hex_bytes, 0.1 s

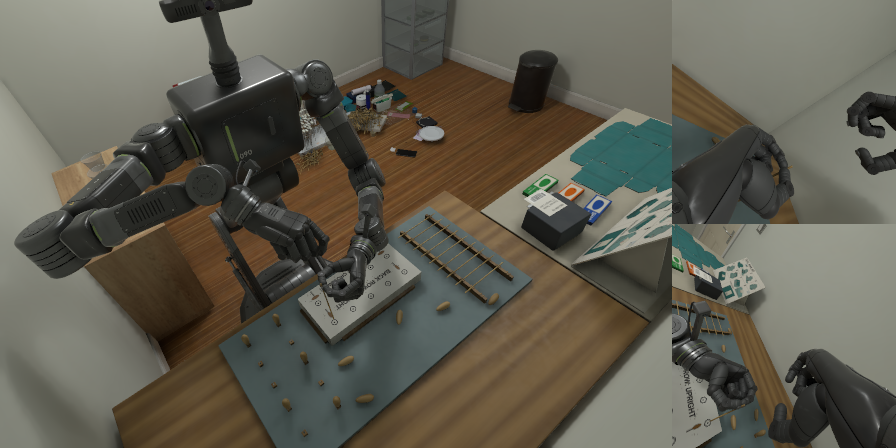R -114 581 464, 24 94 -23, 93 -29 -22, 19, tips 16 23 106, 17 70 107, 6 44 74, -10 40 66, -21 39 59. L -102 687 465, -87 -13 -47, -48 3 88, 0, tips 18 -39 106, 19 -52 108, 7 -45 64, -10 -42 57, -22 -41 52. Base. Camera 878, -7 72 69, 100 10 0

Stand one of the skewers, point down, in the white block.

800800800800800800CBE8008008008008008008008008008008008008008008007F7802802800800800FFF800800800800800800800800800800800800800800800800800800
